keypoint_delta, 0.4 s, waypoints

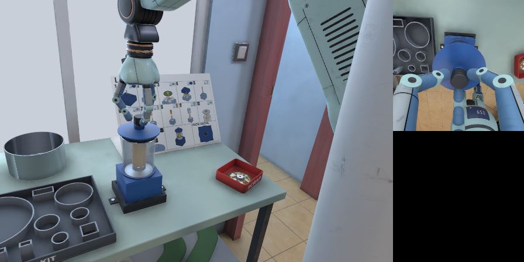R -119 256 621, 0 100 -1, 100 0 7, 32, tips 0 -24 146, 21 12 146, -20 12 147. Camera 503, 4 41 91, 99 -10 0

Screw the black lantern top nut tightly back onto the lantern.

R500500500523500456477501546t500499500i501500500m497502500
